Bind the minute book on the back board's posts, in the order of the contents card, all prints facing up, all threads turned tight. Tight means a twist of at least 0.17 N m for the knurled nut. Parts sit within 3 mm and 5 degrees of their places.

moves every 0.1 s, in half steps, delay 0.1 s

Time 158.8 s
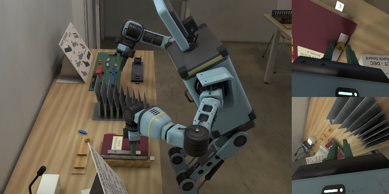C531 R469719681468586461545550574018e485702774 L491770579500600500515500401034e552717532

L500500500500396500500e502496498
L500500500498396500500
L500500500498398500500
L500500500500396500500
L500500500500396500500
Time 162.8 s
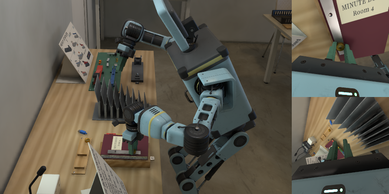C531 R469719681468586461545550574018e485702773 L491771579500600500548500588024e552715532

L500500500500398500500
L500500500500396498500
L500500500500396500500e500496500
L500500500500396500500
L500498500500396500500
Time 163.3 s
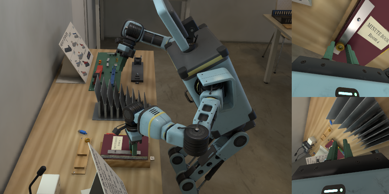C531 R469719681468586461545550574018e485702773 L491771579500600500460500592034e552716532

L500500500500396500500
L500500500500396500500
L500500500500396500500e500498500
L500500500498396500500
L500500500498396500500
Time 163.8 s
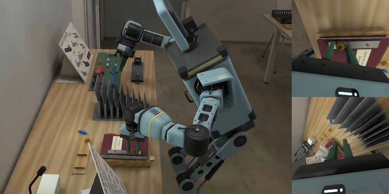C531 R469719681468586461545550574018e485702774 L491771579500600500401500516034e553716532

L500500500500396500500
L500500500500396500500
L500500500500396500500e500496500
L500500500500396500500
L500500500500396500500
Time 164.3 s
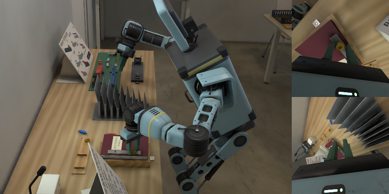C531 R469719681468586461545550574018e485702774 L491771579500600500432500426034e552717532

L500502500498396500500
L500500500498396500500
L500500500500396500500e500498500
L500500500500396500500
L500500500500396500500
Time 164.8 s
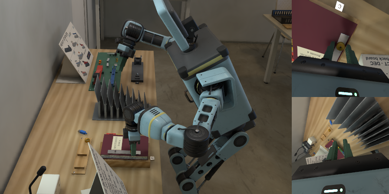C531 R469719681468586461545550574018e485702774 L491771579500600500524500403034e552717532

L500500500500396498500
L500500500498396498500e498498500
L500500500498396500500
L500500500500398500500
L502500500500398500500
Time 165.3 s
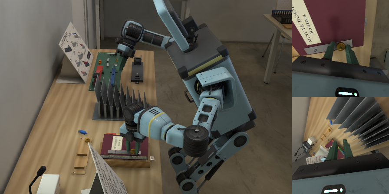C531 R469719681468586461545550574018e485702774 L491771579500600500594500467034e552718532

L500500500498410500466
L500500500500482500500
L500500500502562500500e500494500
L498500500500598500500
L498500500500604500500
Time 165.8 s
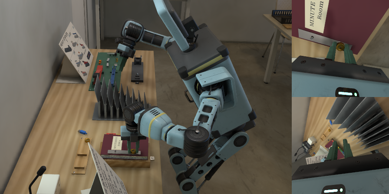C531 R469719681468586461545550574018e485702774 L492771579500600500600500500024e553718532

L498500500502604500500
L498500500502604500500e498494500
L498500500502604500500
L498500500502604502500
L498500500502604502500
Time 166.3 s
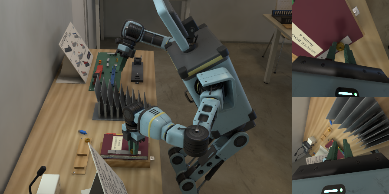C531 R469719681468586461545550574018e485702773 L492771579501600500555499417024e552717532

L498500500502604502500
L498500500502604500500e502494498
L498500500502604500500
L498500500502604500500
L498500500502604500500
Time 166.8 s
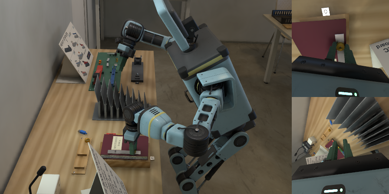C531 R469719681468586461545550574018e485702773 L492771579501600499461499408024e552717532

L498500502502604500500
L498500502504604500500e502494498
L498500502504606500500
L498500502502606500500
L498500502502604500500
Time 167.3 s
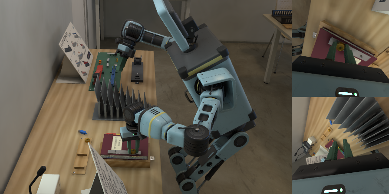C531 R469719681468586461545550574018e485702773 L492771579500600499401500483024e552716532

L498500502502604500500
L498500502502604500500e496492502
L498500502502604500500
L500500502502604500500
L500500500502604500500
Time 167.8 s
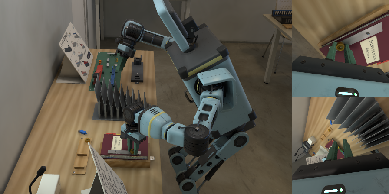C531 R469719681468586461545550574018e485702773 L491771579500600500431500573024e552716532

L500500500502604500500
L500500500502604500500
L500500500502604500500e500492500
L500500500502596500500
L500500500502560500500
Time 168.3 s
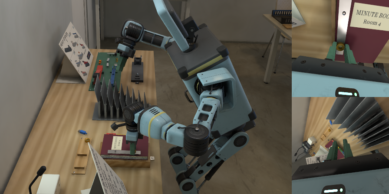C531 R469719681468586461545550574018e485702774 L491771579501600499523500597024e552716532

hold
hold
hold
L500500500500456500510
L500500500500412500500
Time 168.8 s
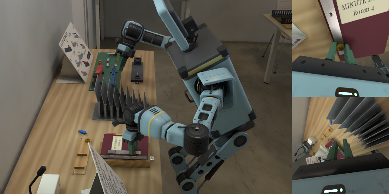C531 R469719681468586461545550574018e485702774 L491771579500600500548500588024e552715532

L500500500500398500500
L500500500500396500500
L500500500500396500500e502496498
L498500500500396500500
L500500500500396500500
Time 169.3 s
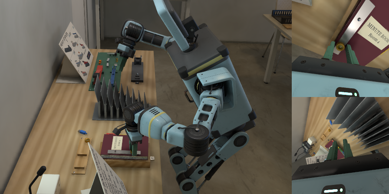C531 R469719681468586461545550574018e485702774 L491771579500600500459500591034e552716532

L500500502500396500500
L500500500500396500500
L500500500500396500500e500498500
L500500500498396500500
L500500500498396500500
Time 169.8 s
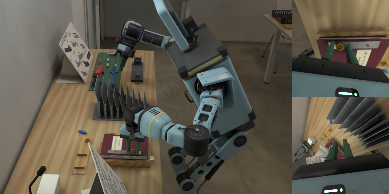C531 R469719681468586461545550574018e485702774 L491771579500600500401500516034e553716532

L500500500500396500500
L500500500500398500500e500498500
L500500500500396500500
L500500500500396500500
L500500500500396500500
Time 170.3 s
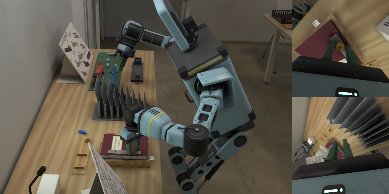C531 R469719681468586461545550574018e485702774 L491771579500600500432500426034e552717532

L500500500498396500500
L500500500498396500500e498496500
L500500500500396500500
L500498500500396500500
L500500500500396498500
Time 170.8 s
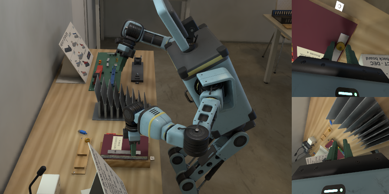C531 R469719681468586461545550574018e485702774 L491771579500600499515499401034e552717532

L500500500500396500500
L500502500498396500500e500498500
L500500500498396498500
L500500500500396500500
L500502500500398500500
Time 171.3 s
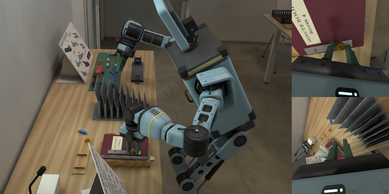C531 R469719681468586461545550574018e485702774 L491771579500600500591500458034e552718532

L500500500500412500466
L500500500500484500500
L500500500500562500500e498492500
L498500500500596500500
L498500500500604500500
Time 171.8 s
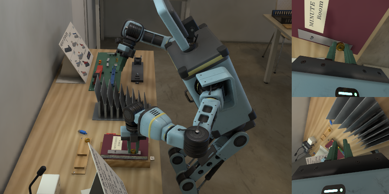C531 R469719681468586461545550574018e485702774 L491771579501600500600499509024e552718532

L498500500500606500500
L498500500502604500500
L498500500502604500500
L498500500502604500500e498492500
L498500500502604502500
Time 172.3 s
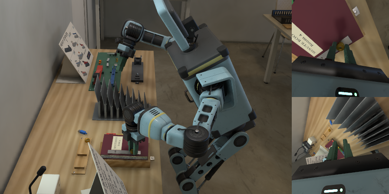C531 R469719681468586461545550574018e485702774 L492771579501600500563499423024e552718532

L498500500502604502500
L498500500502604500500
L498500500502604500500
L498500500502604500500
L498500500502604500500e502492498
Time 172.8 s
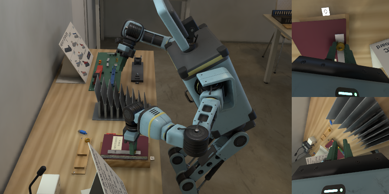C531 R469719681468586461545550574018e485702774 L492771579501600499461499408024e552717532

L498500500502604500500
L498500500502604500500
L498500502502606500500
L498500502502604500500
L498500502502604500500
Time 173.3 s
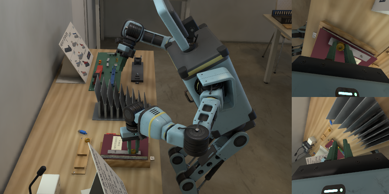C531 R469719681468586461545550574018e485702774 L492771579500600499402500483024e552717532

L498500500502604498500e498494500
L498500500502604498500
L498500500502604500500
L498500502502604500500
L498500502502604500500e498492500
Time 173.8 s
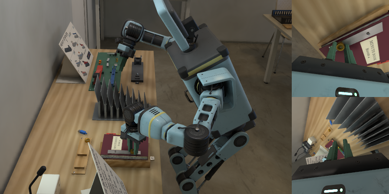C531 R469719681468586461545550574018e485702774 L491771579500600500431500573024e552716532

L498500502502604500500
L500500500502604500500
L500500500502604500500
L500500500502590500510
L498500500502522500500
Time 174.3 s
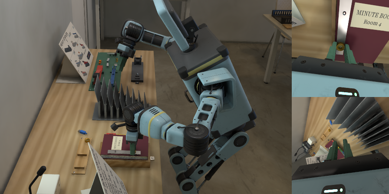C531 R469719681468586461545550574018e485702774 L491771579501600499522501597024e552716532

L498500500502446500500
L500500502500410500500e502496498
L502500500500404500500
L500498500500404500500
L500500500500406500500
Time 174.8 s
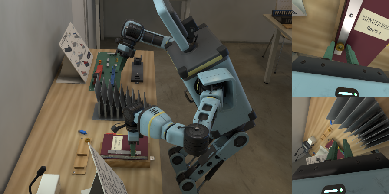C531 R469719681468586461545550574018e485702774 L491771579500600500484500599034e552716532

L500500500500406500500
L500500500500406500500
L500500500498404500500e498496500
L500500500498404498500
L500500502500406500500
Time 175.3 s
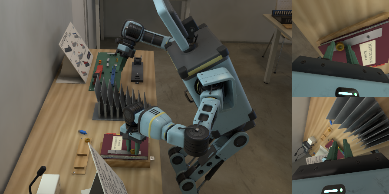C531 R469719681468586461545550574018e485702774 L491771579500600500412500548034e552716532

L500500500500406500500
L500500500500404500500
L500500500500410500500
L500502500500446500500
L500500500500482500500
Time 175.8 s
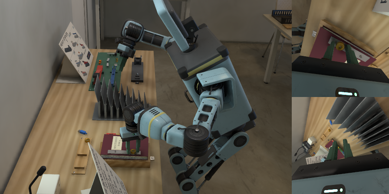C531 R469719681468586461545550574018e485702773 L491771579500600500407500462034e552717532

hold
hold
L500500500500540500466e498490500
L500500500500580500500
L500500500500594500500
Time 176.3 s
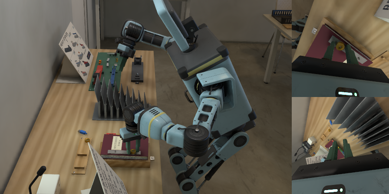C531 R469719681468586461545550574018e485702773 L491771579500600500406500466027e552717532

L498500498500596502500
L498500498502596502500
L498500498502596500500
L498500498500596500500e502494498
L498500500500592502500
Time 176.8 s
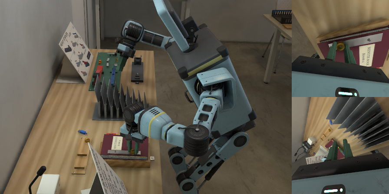C531 R469719681468586461545550574018e485702773 L492771580501600500415500552023e552717532

L498500500500568502500
L496500500500546500500
L496500500502536500500
L496500500502532502500
L498500500500532502500
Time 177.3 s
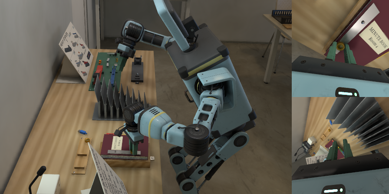C531 R469719681468586461545550574018e485702774 L492771579501600500455501589023e552716532

L498500500500534502500
L496500500500534500500
L496500500500534500500
L496500500500532502500
L500500500500492500500
